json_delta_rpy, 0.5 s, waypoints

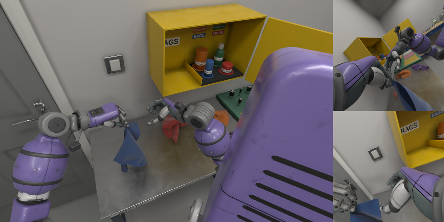R 558 -16 318, 25 78 -57, 95 -31 0, 59, tips 15 10 124, 21 84 125, 4 84 125, -12 85 122. L 535 91 332, 13 -48 -87, -22 84 -50, 0, tips 13 -46 125, 22 -52 126, 4 -45 125, -13 -47 122. Base. Camera 89 118 824, 65 -28 -70, -38 -92 2

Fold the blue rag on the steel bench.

{"right": {"position": {"x": 0.0, "y": -0.3, "z": -0.1}, "thumb": {"thumb_x": 0.1, "thumb_y": -0.3, "thumb_z": 0.0}, "index": {"index_x": 0.0, "index_y": 0.2, "index_z": 0.0}, "middle": {"middle_x": 0.0, "middle_y": 0.2, "middle_z": 0.0}, "ring": {"ring_x": 0.0, "ring_y": 0.2, "ring_z": 0.0}}, "left": {"position": {"x": 0.1, "y": -0.3, "z": 0.3}, "thumb": {"thumb_x": 7.4, "thumb_y": -40.6, "thumb_z": -23.7}, "index": {"index_x": -4.6, "index_y": 27.0, "index_z": -14.0}, "middle": {"middle_x": 2.2, "middle_y": 10.8, "middle_z": -6.6}, "ring": {"ring_x": 0.0, "ring_y": -0.3, "ring_z": 0.0}}}
